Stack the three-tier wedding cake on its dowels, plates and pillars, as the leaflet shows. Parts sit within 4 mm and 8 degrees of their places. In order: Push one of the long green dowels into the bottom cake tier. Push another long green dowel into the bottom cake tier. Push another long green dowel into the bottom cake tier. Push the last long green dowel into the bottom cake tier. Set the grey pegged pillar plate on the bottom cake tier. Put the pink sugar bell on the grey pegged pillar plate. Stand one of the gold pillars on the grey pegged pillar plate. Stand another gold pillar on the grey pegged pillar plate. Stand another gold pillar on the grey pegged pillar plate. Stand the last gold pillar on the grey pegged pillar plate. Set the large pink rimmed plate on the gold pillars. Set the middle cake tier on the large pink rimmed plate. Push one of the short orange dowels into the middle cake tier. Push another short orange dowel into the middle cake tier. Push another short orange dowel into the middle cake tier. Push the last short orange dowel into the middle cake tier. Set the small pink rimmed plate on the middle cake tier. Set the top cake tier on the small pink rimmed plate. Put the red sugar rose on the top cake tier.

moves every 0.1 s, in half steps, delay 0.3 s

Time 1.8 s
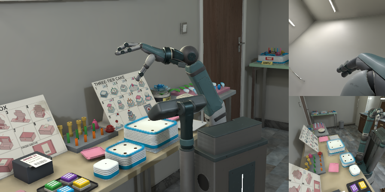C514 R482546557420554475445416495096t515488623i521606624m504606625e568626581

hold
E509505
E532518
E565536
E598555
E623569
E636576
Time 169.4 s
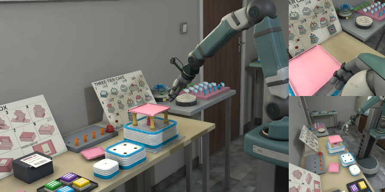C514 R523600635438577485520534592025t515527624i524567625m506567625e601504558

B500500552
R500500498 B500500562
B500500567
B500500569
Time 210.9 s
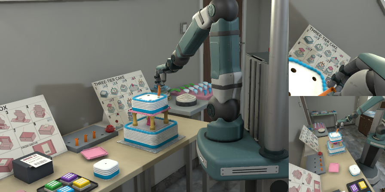C514 R514588654486594532463465586005t516536624i524557625m507555626e565501545

R503504495498500499500
R499502502491500495500
R495500509483498490500
R493502512481498489500
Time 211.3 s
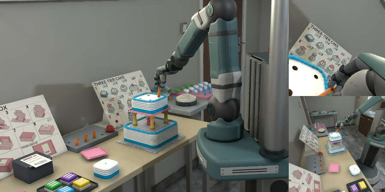C514 R514590654487594531463467587005t516536624i524557625m507555626e564501547

R492504514481498489500
R492504514483498490500
R493506512484498491500
hold
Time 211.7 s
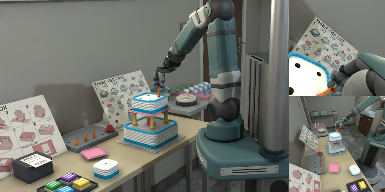C514 R513591655493598519460479589005t516536624i524557625m507555626e563501550

R499500502
R500498500500500500500
R500500500
R500504500
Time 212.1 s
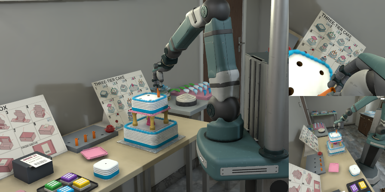C514 R512592657498599510458489590005t516536624i524557625m507555626e560502555

R500518500
R500530500
R500534500
R500528500t500505499i499498500
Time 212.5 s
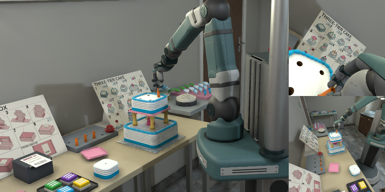C514 R512593657498599510458490590005t516536624i524557625m507555626e560502556

R501516498t500502500i500499500m500499500
R500508500t500499500i500501500m500501500
Rt500497500i500503500m500503500
Rt500495500i500505500m500505500
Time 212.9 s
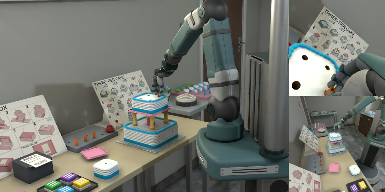C514 R512599657498599510458490590006t516536624i524557626m507555626e559503559

Rt500492500i500508500m500512499
Rt500495500i500505500m500509499
Rt500498500m500505500
R496484500
